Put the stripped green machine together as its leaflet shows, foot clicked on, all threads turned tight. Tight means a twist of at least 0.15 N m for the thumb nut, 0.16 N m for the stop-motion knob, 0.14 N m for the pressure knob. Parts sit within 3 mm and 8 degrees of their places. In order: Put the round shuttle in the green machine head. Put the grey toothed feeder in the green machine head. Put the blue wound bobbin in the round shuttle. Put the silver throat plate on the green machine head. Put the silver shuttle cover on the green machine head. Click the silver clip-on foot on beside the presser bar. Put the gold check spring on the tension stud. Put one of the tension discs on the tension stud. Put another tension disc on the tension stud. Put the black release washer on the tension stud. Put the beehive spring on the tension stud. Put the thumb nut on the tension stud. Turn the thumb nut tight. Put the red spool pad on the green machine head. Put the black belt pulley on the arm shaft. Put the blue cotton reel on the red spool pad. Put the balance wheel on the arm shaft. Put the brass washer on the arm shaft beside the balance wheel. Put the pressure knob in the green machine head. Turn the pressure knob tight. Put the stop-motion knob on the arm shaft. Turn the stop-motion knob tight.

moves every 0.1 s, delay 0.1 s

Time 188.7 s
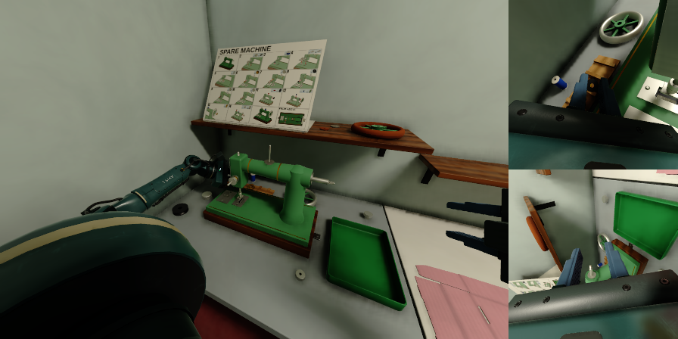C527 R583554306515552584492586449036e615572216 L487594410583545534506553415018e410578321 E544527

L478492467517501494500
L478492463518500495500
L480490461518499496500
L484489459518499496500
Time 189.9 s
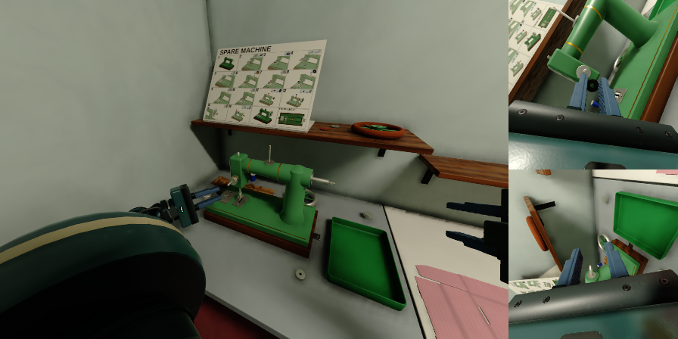C527 R583555306515552584492586449036e615572216 L473578362585491552522595480018e421612264 E544527

L512494507505500499500e507506511
L506498508
hold
L500500500
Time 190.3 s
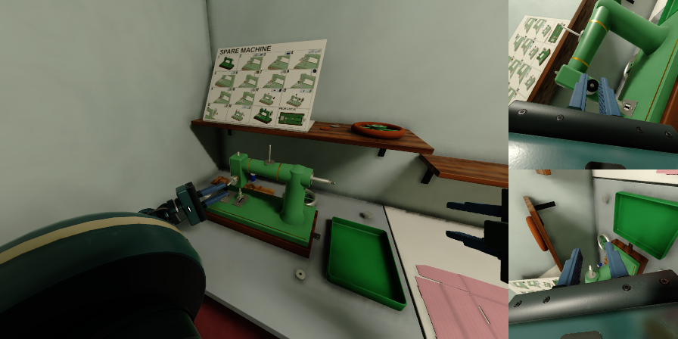C527 R583554306515552584492586449036e615572216 L478575362585484551524596489018e426615266 E544527

hold
hold
L501500502
L501501504
L502501505
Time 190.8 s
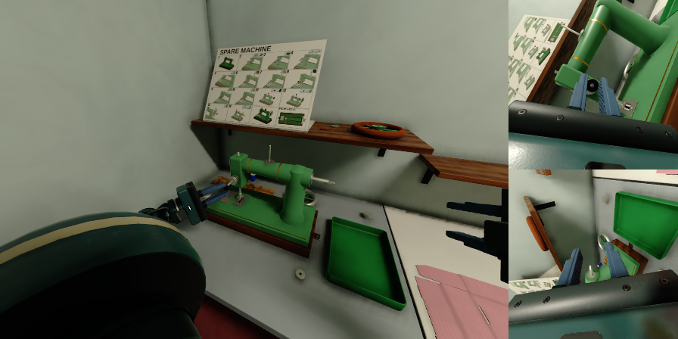C527 R583554306515552584492586449036e615572216 L478575363584485551524596489018e426615266 E544527

L502500505
L502500505
L502500505
L502500505
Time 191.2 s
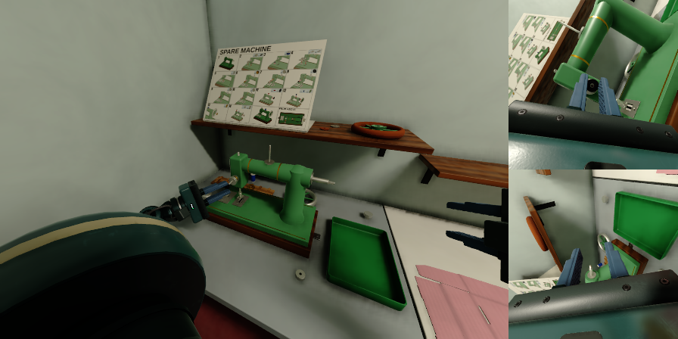C527 R583554306515552584492586449036e615572216 L479575365584485551524596489018e426615268 E544527

L502500505
L502500505
L503500505
L503500505
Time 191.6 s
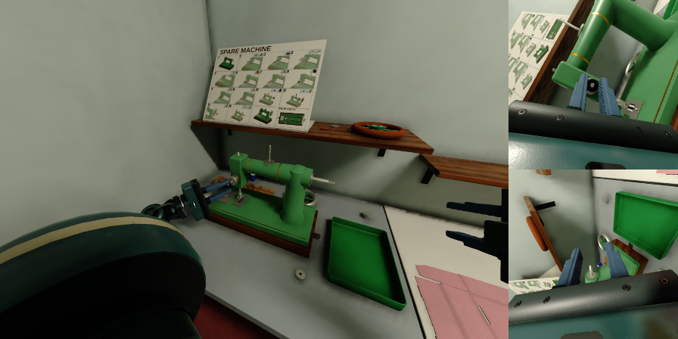C527 R583554306515552584492586449036e615572216 L479575367584485551524596489018e426616271 E544527

L502500505
L502500505
L502500505
L502500505
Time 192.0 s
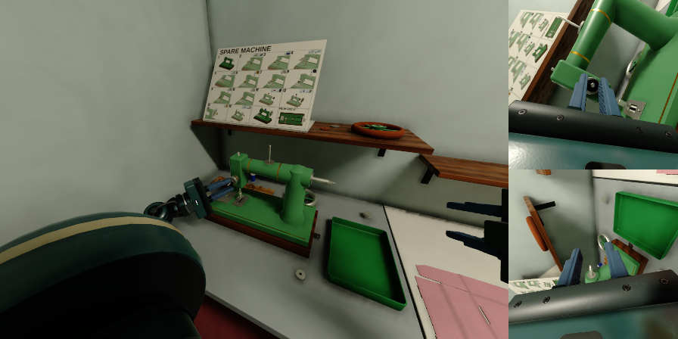C527 R583554306515552584492586449036e615572216 L481575369584485551524596489018e426616273 E544527

L502500505
L502500505
L502500505
hold
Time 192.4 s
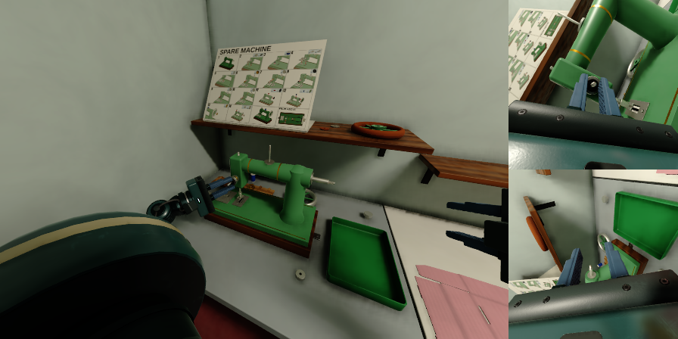C527 R583554306515552584492586449036e615572216 L481575372584485551524596489018e426616275 E544527

hold
L501500500500500500510
L501500500500500500509
hold
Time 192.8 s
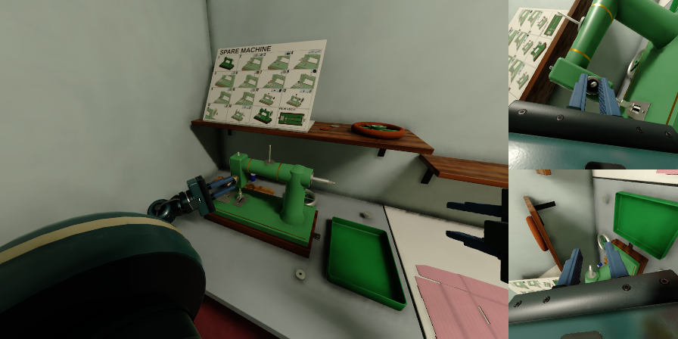C527 R583554306515552584492586449036e615572216 L482575372585485551524596489019e426616276 E544527

hold
hold
hold
L490502491
L481503483499499500500
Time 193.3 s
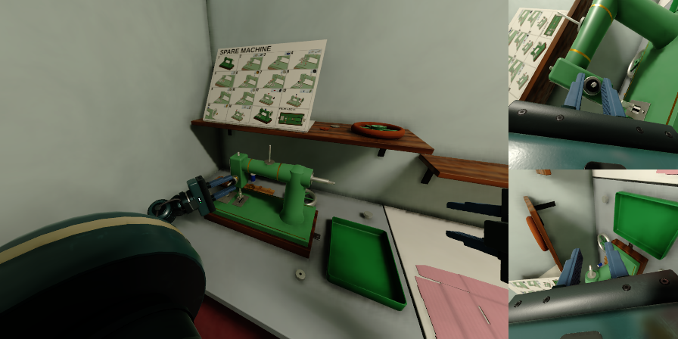C527 R583554306515552584492586449036e615572216 L481575372585485551524596489027e426616276 E544527

L479505484495495500500
L482507492491491499500
L484510498487489499500
L485512501486488498500
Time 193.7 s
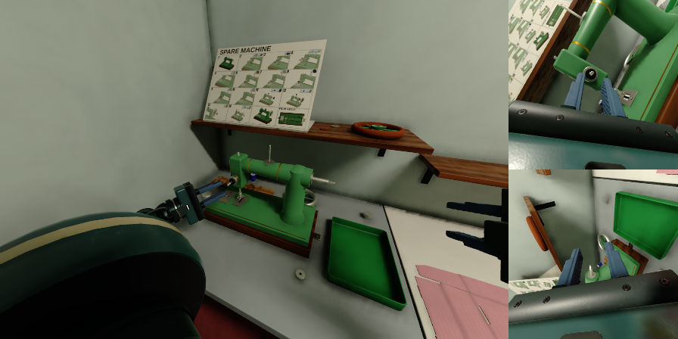C527 R583554306515552584492586449036e615572216 L474577366581488558526595484027e424614266 E544527

L484512502486487498500
L483513502486487498500
L482514502485488498500
L481514502485488497500
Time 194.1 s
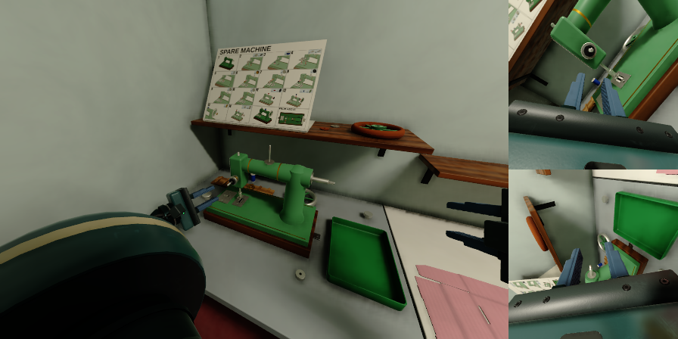C527 R583554306515552584492586449036e615572216 L466583367567501574534589468027e420610257 E544527

L480513501486488496500
L478514501486488496500
L477514500486488496500
L477515500485489496500
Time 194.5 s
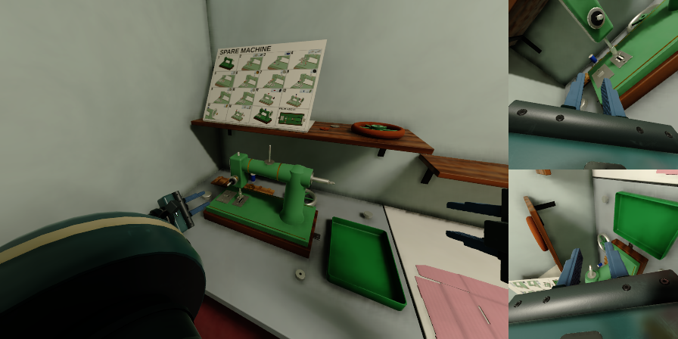C527 R583554306515552584492586449036e615572216 L457589367554514583545579458027e417606252 E544527

L478514499485489496500
L477513499485489496505
L477513498484489496500
L477513497484489495500
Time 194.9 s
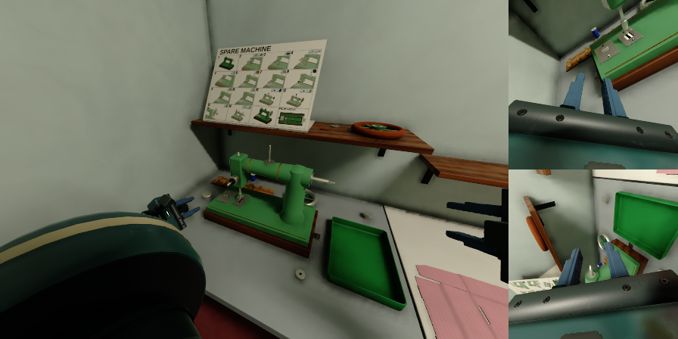C527 R583554306515552584492586449036e615572216 L448594367542530586557565450032e417606250 E544527

L477511496485490495500
L477511495485490495500
L476510494484490495500
L476510493484490495500
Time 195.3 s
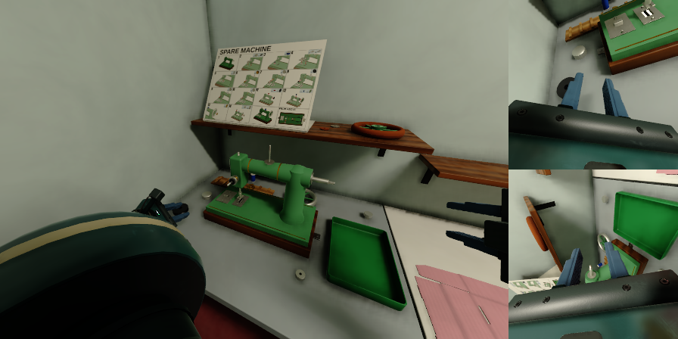C527 R583554306515552584492586449036e615572216 L438599365532546583569549446032e415604250 E544527

L476510492485490495500
L476509491485491495500
L476508490484491494500
L475508490484491494500
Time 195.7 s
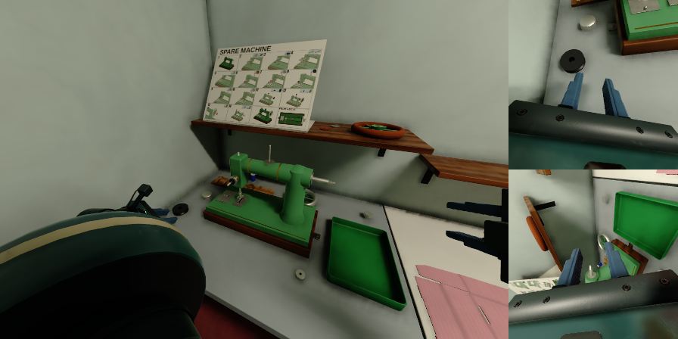C527 R583554306515552584492586449036e615572216 L429603362526560576578533447032e410601251 E544527

L476507489485492494500
L477506488485492494500
L480504489485492494500e492493508
L483503491487493495500e497500512
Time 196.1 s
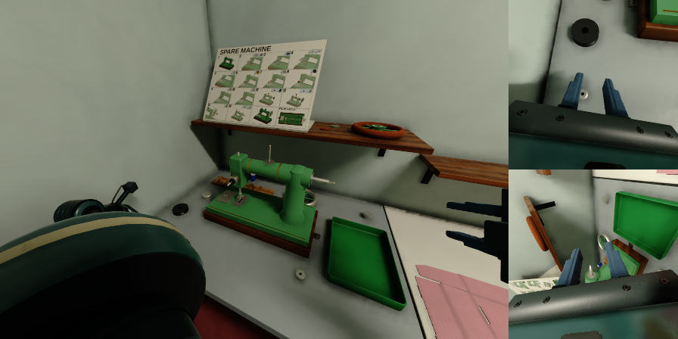C527 R583554306515552584492586449036e615572216 L417606356524575561588511453032e405595253 E544527

L488504494490495496500e499502509
L492505496493497497500
L496503498
L499502499499499500500
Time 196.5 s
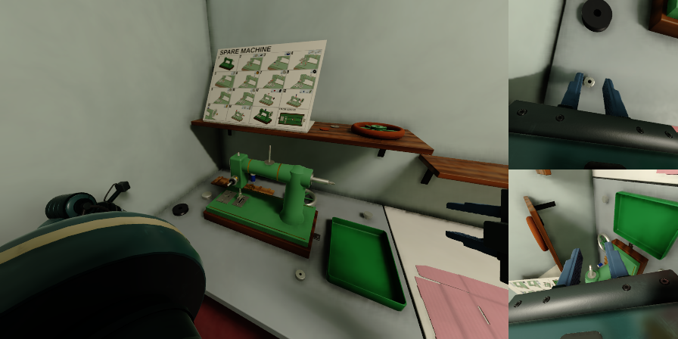C527 R583555306515552584492586449036e615572216 L413608354525581553591500458032e404595257 E544527

hold
hold
L499507503
L499514505
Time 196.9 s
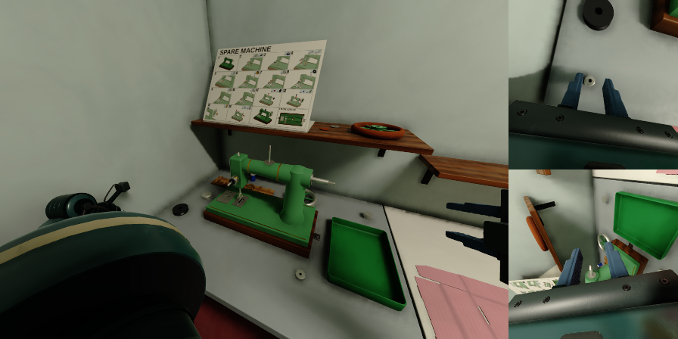C527 R583555306515552584492586449036e615572216 L413608354524582553591500459032e404595256 E544527

L500517505
L501514504500501500500
L502512503
L502508503
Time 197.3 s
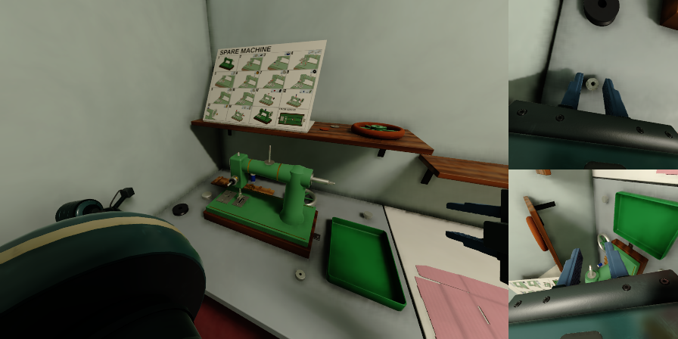C527 R583555306515552584492586449036e615572216 L413615356525582552591500458032e405597257 E544527

L501504502
hold
hold
L500500500500500500477
hold
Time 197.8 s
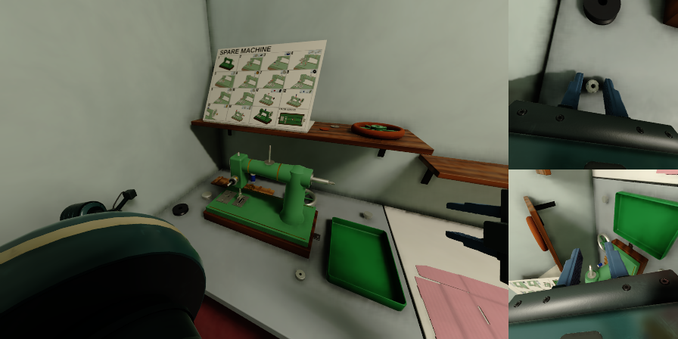C527 R583555306515552584492586449036e615572216 L413616357525582552591500458032e405597257 E544527

hold
hold
hold
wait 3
L500490498501500500500
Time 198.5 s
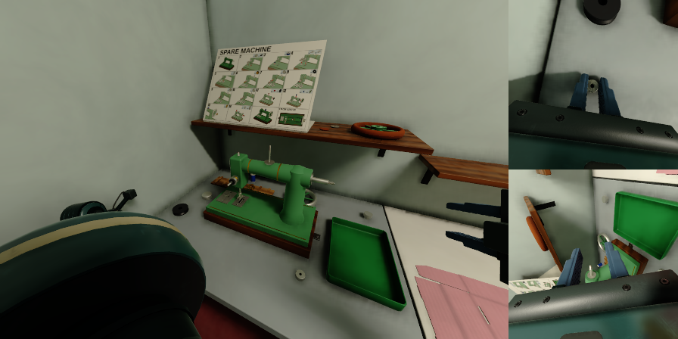C527 R583555306515552584492586449036e615572216 L413616357525582552591500458017e405598257 E544527

L502480498503501501500
L510482502508503503500
L518489508513505504500
L524492511517507504500
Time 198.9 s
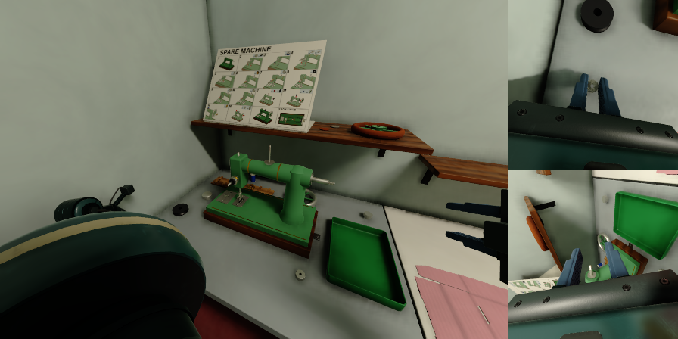C527 R583555306515552584492586449036e615572216 L415611357524579556590504456017e405597256 E544527

L526492511517507504500
L528491510517507504500
L528490510517508504500
L528490509517508504500
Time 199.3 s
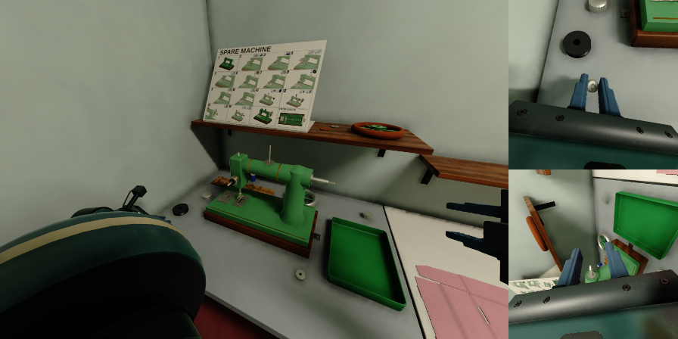C527 R583555306515552584492586449036e615572216 L426607361525565571584521451017e412603253 E544527

L527490507517508504500
L527488506517508504500
L527488505516509503500
L526487504516509502500
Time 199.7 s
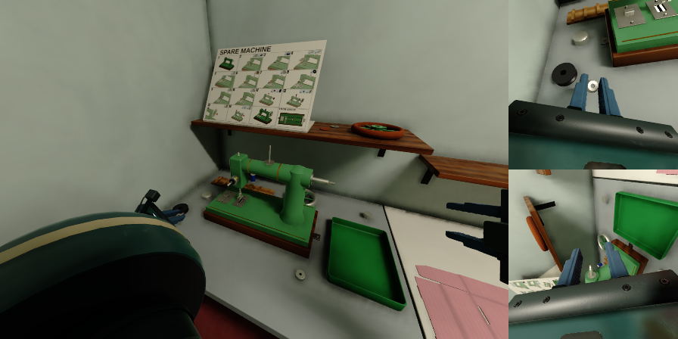C527 R583555306515552584492586449036e615572216 L436603364530550581577537449017e420608250 E544527

L525487503516509502500
L526486502517510503500
L526486501517510502500
L526484500516510502500
